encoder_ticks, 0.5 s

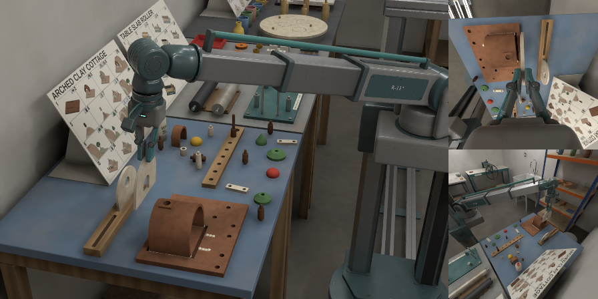R joints 46 106 205 205 -3 -102 -47, 630 -625 248, 1 -9 -100, 1 -100 9, 6. Torso joints 592. Base. Camera 1691 -149 942, -83 -23 -51, -27 96 0
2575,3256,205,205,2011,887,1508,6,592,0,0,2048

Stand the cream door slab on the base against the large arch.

2496,3279,148,148,1969,905,1570,0,592,0,0,2048
